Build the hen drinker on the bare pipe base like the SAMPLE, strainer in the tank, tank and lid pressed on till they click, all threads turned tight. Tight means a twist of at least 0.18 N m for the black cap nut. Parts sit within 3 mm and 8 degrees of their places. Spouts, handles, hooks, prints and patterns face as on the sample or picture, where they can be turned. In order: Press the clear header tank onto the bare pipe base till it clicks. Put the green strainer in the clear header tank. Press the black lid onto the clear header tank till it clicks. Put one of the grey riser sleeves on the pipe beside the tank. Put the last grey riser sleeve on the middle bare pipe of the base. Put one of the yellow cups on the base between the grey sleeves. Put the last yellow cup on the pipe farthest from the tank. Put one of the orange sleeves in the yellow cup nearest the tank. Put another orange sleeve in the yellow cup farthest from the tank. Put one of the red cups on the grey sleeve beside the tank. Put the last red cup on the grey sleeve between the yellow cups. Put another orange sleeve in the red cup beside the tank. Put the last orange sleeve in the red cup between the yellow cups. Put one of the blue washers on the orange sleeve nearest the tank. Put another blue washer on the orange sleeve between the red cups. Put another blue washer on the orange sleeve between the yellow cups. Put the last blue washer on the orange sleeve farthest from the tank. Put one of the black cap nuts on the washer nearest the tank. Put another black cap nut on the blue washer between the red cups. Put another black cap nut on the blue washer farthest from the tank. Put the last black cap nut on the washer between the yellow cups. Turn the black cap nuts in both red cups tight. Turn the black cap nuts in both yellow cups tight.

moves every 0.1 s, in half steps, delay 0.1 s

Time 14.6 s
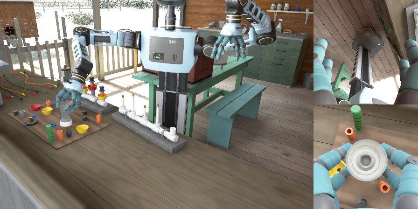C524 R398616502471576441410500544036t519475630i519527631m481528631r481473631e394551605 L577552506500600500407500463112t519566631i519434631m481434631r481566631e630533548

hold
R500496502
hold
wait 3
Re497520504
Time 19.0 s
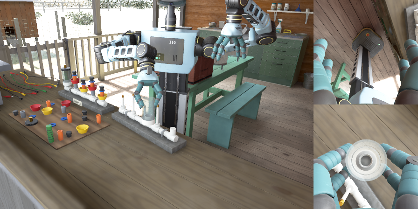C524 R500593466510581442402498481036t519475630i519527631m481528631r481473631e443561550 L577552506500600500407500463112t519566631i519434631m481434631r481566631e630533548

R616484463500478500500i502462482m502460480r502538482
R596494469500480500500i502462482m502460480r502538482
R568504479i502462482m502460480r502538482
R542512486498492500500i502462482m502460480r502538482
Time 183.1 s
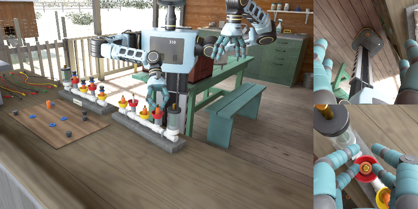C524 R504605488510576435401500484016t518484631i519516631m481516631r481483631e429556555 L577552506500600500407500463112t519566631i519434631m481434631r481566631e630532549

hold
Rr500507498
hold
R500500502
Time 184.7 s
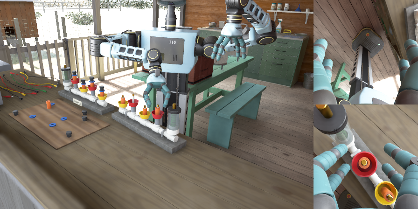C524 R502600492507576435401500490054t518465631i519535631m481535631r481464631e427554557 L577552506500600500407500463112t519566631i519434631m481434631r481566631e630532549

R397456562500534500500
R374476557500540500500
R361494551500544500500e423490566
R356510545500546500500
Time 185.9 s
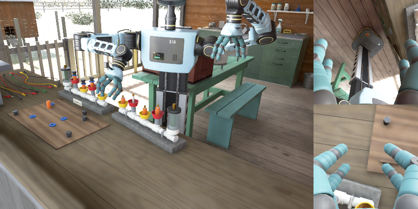C524 R441602512466576444415501553054t518465631i519535631m481535631r481464631e399555587 L577552506500600500407500462112t519566631i519434631m481434631r481566631e630532549

R360530555502548502500e473508582
R361528557502548502500e479504581
R363528559502546502500
R364526564500546502500
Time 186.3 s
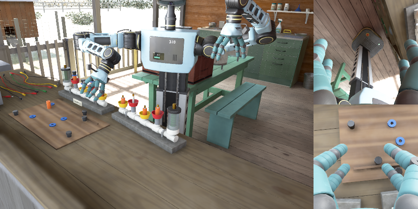C524 R418607520453576455431500572054t518465631i519535631m481535631r481464631e394556601 L577552506500600500407500462112t519566631i519434631m481434631r481566631e630532549

R366528566500546500500
R368528566500548500500
R369528569500548500500
R369528571500548502500
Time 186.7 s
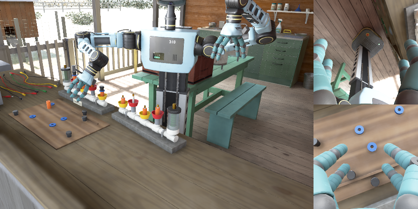C524 R397611530443576468451500587054t518465631i519535631m481535631r481464631e393558614 L577552506500600500407500462112t519566631i519434631m481434631r481566631e630532549

R370528573502546502500
R372528575502546502500
R376528576500548502500
R377528579500548502500
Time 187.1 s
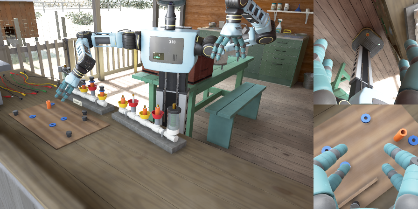C524 R376616542437576484475500597054t518465631i519535631m481535631r481464631e393558623 L577552506500600500407500462112t519566631i519434631m481434631r481566631e630532549

R379526579500548502500
R393524572500542500500
R410520561500536500500
R435514548500526500500
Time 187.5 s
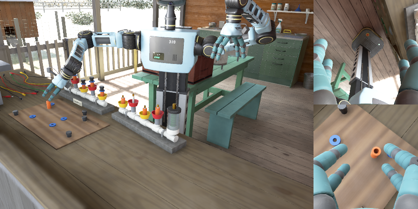C524 R357621553435576500500500600054t518465631i519535631m481535631r481464631e394558628 L577552506500600500407500462112t519566631i519434631m481434631r481566631e630532549

R456510534500518502500
R476504519500510502500
hold
hold
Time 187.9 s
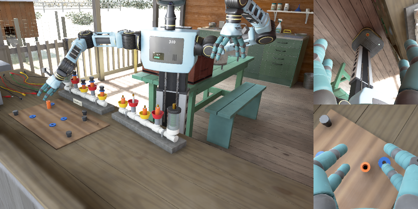C524 R349623559435576507510500599054t518465631i519535631m481535631r481464631e394559628 L577552506500600500407500462112t519566631i519434631m481434631r481566631e630532549

hold
hold
R500520500t500512500i500488500m500488500r500512500
R500540500
R500548500t500512500i500488500m500488500r500512500
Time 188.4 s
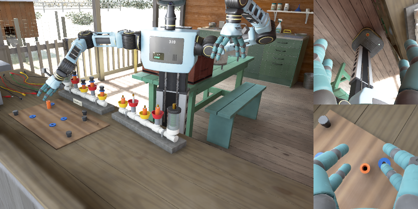C524 R349625559435575507510500599039t518473631i519528632m481528631r481472632e394559627 L577552506500600500407500463112t519566631i519434631m481434631r481566631e630532549

R500542500t500511500i500488500m500488500r500512500
R502528500t500504499i500494499m500495499r500506499
Rt500504500i500495500m500496500r500505500
Rt500503499i500496499m500496499r500505499
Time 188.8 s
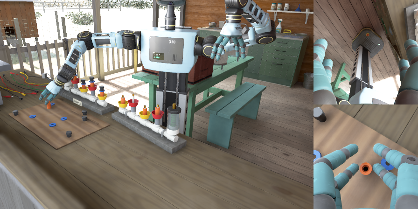C524 R349630558435575507510500599021t518481631i519519631m481520631r481481631e393560626 L577552506500600500407500463112t519566631i519434631m481434631r481566631e630532549

Rt500507498i500490497m500490497r500510497
Rt500501499i500497499m500498499r500503499
Rt500504499i500493498m500493498r500508497
Rt500506498i500490496m500488496r500513495
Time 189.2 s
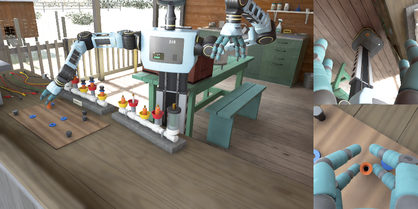C524 R349631558435575507510500599011t518485630i519513630m481517630r481484631e393560626 L577552506500600500407500463112t519566631i519434631m481434631r481566631e630532549

R502496502t500508497i500488495m500485494r500516493
R502490502t500496502i500506503m500499501r500499501
R502482502i500510504
R500470502
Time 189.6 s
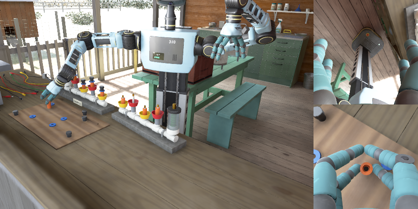C524 R349630558435575507510500599008t518486630i519511630m481517631r481483631e393560626 L577552506500600500407500462112t519566631i519434631m481434631r481566631e630532549

R500462502
R502464500m500498500
R502470500
R502480500m500498500
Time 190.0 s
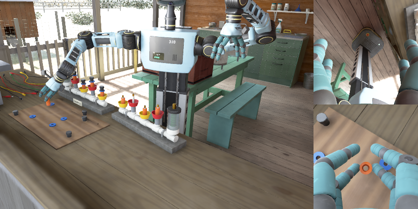C524 R349625558435575507510500599015t518484631i519515631m481517632r481483632e394559627 L577552506500600500407500462112t519566631i519434631m481434631r481566631e630532549

Rr500502499
Rm500497499
hold
Rr500502499
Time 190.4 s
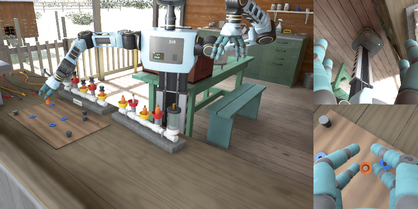C524 R349623558435575507510500599015t518484631i519515631m481517632r481483631e394559628 L577552506500600500407500462112t519566631i519434631m481434631r481566631e630532549

Rr500503499
R502498500
R510494492500496500500m500497499
R521488478500490500500
R538480455500480500500r500504499
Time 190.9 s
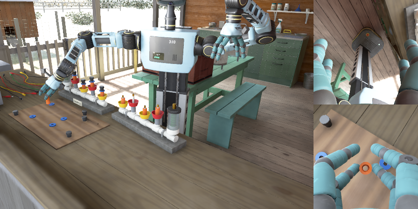C524 R350623557435575506509500600015t518484631i519515631m481516632r481483631e394559627 L577552506500600500407500462112t519566631i519434631m481434631r481566631e630532549

R557472434500472500500
R575466416500462500500m500497498
R589462404500458500500r500504499
R600458402500454500500
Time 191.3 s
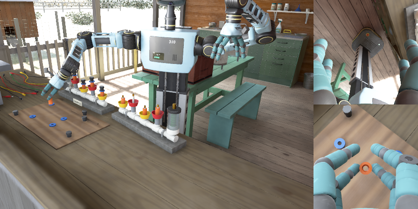C524 R360618545435575494491500600015t518484631i519515631m481516631r481483631e393559623 L577552506500600500407500462112t519566631i519434631m481434631r481566631e630532549

R608456402500454500500
R615458408500452500500r500504499
R618458412498452500500r500505499
R623458419498454498500e501494445
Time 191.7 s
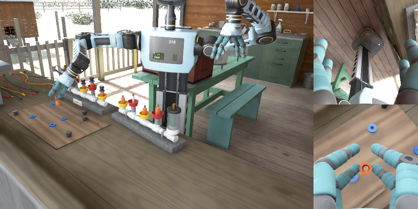C524 R376612531437575480469499595015t518484631i519515631m481517631r481483631e393559617 L577552506500600500407500463112t519566631i519434631m481434631r481566631e630532549

R626456426498454498500e504492442
R630456433500454498500m500496499e504490444
R633458440500452500500e506490444
R636458447500452500500m500496500
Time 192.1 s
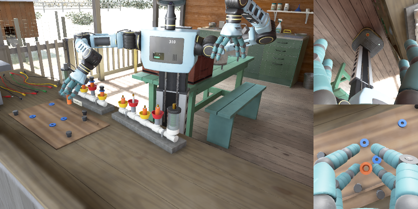C524 R396606519445576465446500584015t518484631i519515631m481517631r481484631e393558609 L577552506500600500407500462112t519566631i519434631m481434631r481566631e630532549

R638458453500452500500m500495500
R641456460500452500500
R643458469498452498500m500495499
R644456477498452498500
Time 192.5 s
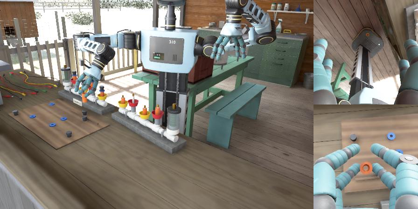C524 R418599511455575452426499567015t518484631i519515631m481517632r481484631e395557599 L577552506500600500407500463112t519566631i519434631m481434631r481566631e630532549

R644456483500452498500m500495498
R645456491500452500500e525478438
R645456500500452500500
R647458508500450498500m500495498
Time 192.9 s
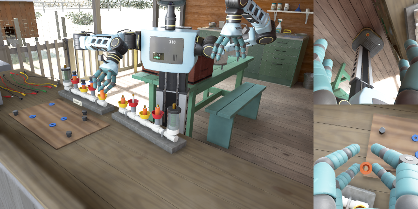C524 R441592508469576442411499546015t518484631i519515631m481516632r481484631e398555589 L577552506500600500407500463112t519566631i519434631m481434631r481566631e630532549

R644462514500450498500r500505498
R629470519500454498500
R610482519498462498500
R578496516498472498500
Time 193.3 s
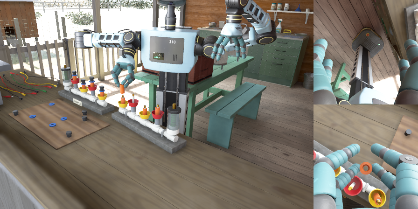C524 R464587510485576436402499522015t518484631i519515631m481516631r481484631e403552580 L577552506500600500407500463112t519566631i519434631m481434631r481566631e630532549

R550508513500480498500
R525510509m500494498
R511506506
hold
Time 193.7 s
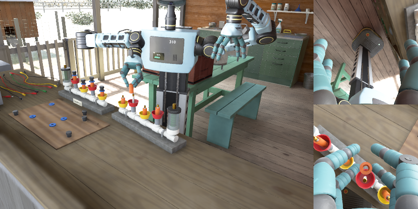C524 R473587512492576435401500511015t518484631i519515631m481516631r481484631e406552576 L577552506500600500407500463112t519566631i519434631m481434631r481566631e630532549

Rr500505498
hold
hold
hold
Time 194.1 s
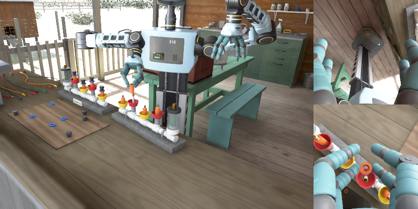C524 R473587512493576435401500511015t518484631i519515631m481516631r481484631e406552576 L577552506500600500407500462112t519566631i519434631m481434631r481566631e630532549

hold
R497500504r500506498
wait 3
R500500512
R500500520
R502502531498500500500
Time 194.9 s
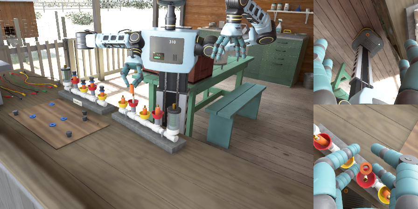C524 R473588513493576435401500511015t518484631i519515631m481516631r481484631e405552576 L577552506500600500407500463112t519566631i519434631m481434631r481566631e630532549

R503504535
R504508531
R503510525
R501514515
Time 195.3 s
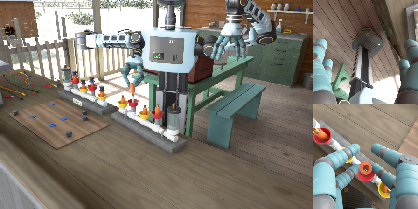C524 R473588517493575435401500511015t518484631i519515631m481516631r481484631e405552578 L577552506500600500407500463112t519566631i519434631m481434631r481566631e630532549

R500518508
R499520506
R499522504
R499528504r500507499
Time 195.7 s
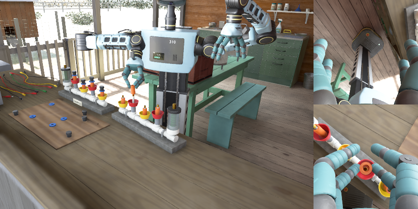C524 R474591518493575435401500511015t518484631i519515631m481516631r481484631e404553578 L577552506500600500407500462112t519566631i519434631m481434631r481566631e630532549

R499536504
R499546504
R499552504
R500550502r500507498e502516498
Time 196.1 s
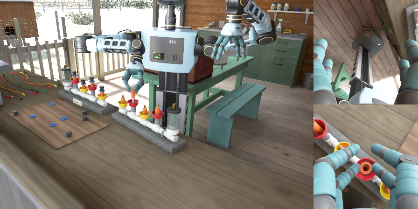C524 R474597518493575435401500511015t518484631i519515631m481516631r481484632e404556578 L577552506500600500407500463112t519566631i519434631m481434631r481566631e630532549

R500540502r500507497
R497532504
R497526504
hold
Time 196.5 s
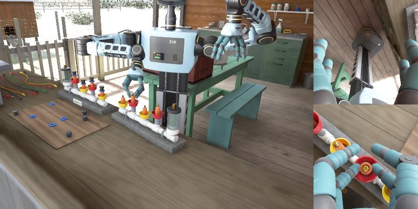C524 R474604518493575435401500511015t518484631i519515631m481516631r481484631e404559578 L577552506500600500407500462112t519566631i519434631m481434631r481566631e630532549

hold
Rm500494498
hold
Rr500507497
hold
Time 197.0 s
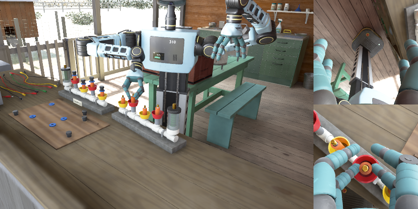C524 R474605518493575435401500511015t518484631i519515631m481516631r481483631e404560578 L577552506500600500407500462112t519566631i519434631m481434631r481566631e630532549

R500500502t500494500i500507500m500500498r500501497
Rt500490500i500510500m500506498r500496498
Rm500507499r500495498
Rm500508500r500494500
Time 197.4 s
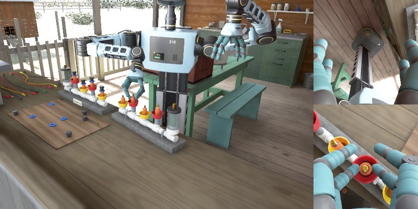C524 R474606518493575435401500511031t518476631i519523631m481520629r481481629e404560578 L577552506500600500407500463112t519566631i519434631m481434631r481566631e630532549

Rt500499500m500506501r500494501
Rr500496502
R500496502m500502501
R500484502
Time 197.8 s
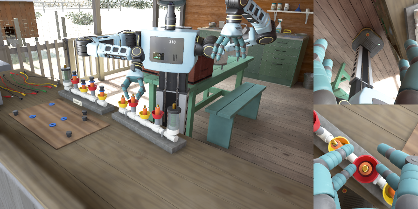C524 R474606518493575435401500511034t518475631i519525631m481525630r481475630e404560578 L577552506500600500407500463112t519566631i519434631m481434631r481566631e630532549

R498472502
R500468502
R500474502
R499484504
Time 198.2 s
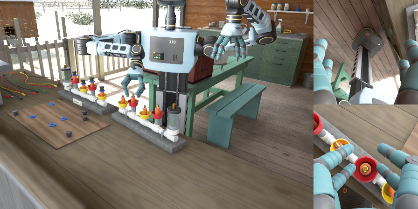C524 R474602518493575435401500511034t518475631i519525631m481526631r481475631e404558578 L577552506500600500407500463112t519566631i519434631m481434631r481566631e630532549

hold
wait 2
Rr500499500
Rt500494502i500506502m500506502r500494502
Rt500481503i500519503m500519503r500481503
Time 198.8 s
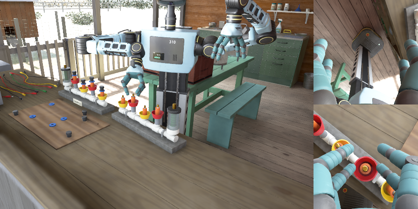C524 R474601518493575435401500511034t518475631i519525631m481526631r481475631e404557578 L577552506500600500407500462112t519566631i519434631m481434631r481566631e630532549

Rt500468502i500532502m500532502r500468502
Rt500468499i500535499m500534499r500465499
Rt500477497m500525497r500474497
Ri500514497
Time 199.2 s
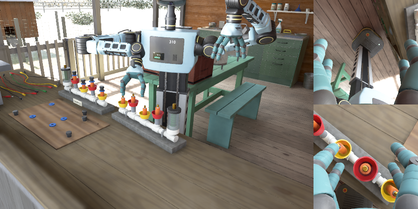C524 R474601518493575435401500511090t518445634i519552634m481552634r481448634e404557578 L577552506500600500407500463112t519566631i519434631m481434631r481566631e630532549

hold
Rr500498499
R498498502t500505499i500495499m500495499r500505499
R493490496500502500500t500512500i500489500m500488500r500512500
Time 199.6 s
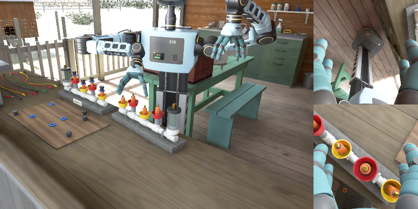C524 R474601518493575435401500511112t518434632i519566631m481565631r481434631e404557578 L577552506500600500407500463112t519566631i519434631m481434631r481566631e630532549

R482482490502504500500i500489500m500488500
R456484476504510501500t500511500i500489500m500488500r500511500
R430494463506514499500t500510500i500489500m500489500r500510500
R404510453509520498500t500510498i500489499m500489496r500510499
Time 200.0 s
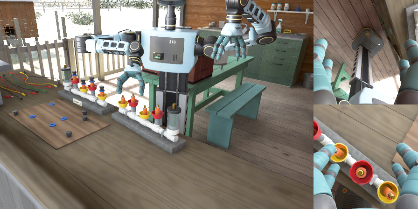C524 R468599515490577437401500515085t518450632i519551632m481550631r481449632e403556580 L577552506500600500407500463112t519566631i519434631m481434631r481566631e630532549

R384524449511522498500t500510492i500489493m500489490r500511494
R371532451511524498500t500513485i500489487m500485484r500511488
R367538454509524498500t500515483i500484482m500485484r500516482
R363540461509524498500t500512487i500487485m500488488r500514485
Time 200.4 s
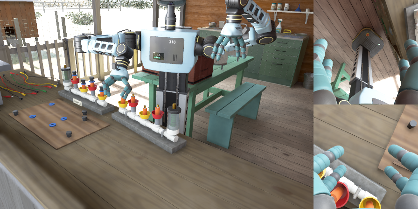C524 R449603506484581443404500527053t519466618i519536621m481533618r481463622e399558587 L577552506500600500407500462112t519566631i519434631m481434631r481566631e630532549

R361540469509524498500t500499500i500498499m500499500r500502499
R360540477509522498500t500503499i500494498m500493497r500506498
R359540483509522496500t500501499i500499499m500499499r500501499e486502536
R357538491509522496500t500506496i500493496m500494497r500507496
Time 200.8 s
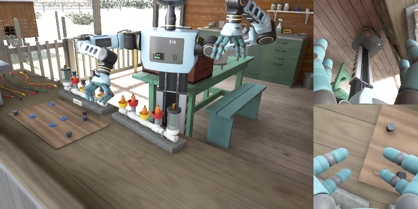C524 R430609502480583449407500537043t519470615i519529616m481528614r481470617e397559592 L577552506500600500407500462112t519566631i519434631m481434631r481566631e630532549

R358538497507522495500t500506496i500492495m500493496r500508495
R358536503507522497500t500506497i500491496m500492496r500509496
R357538511507522497500t500499500i500501499m500502500r500499499
R357536519509522498500t500496501i500505500m500506501r500495499
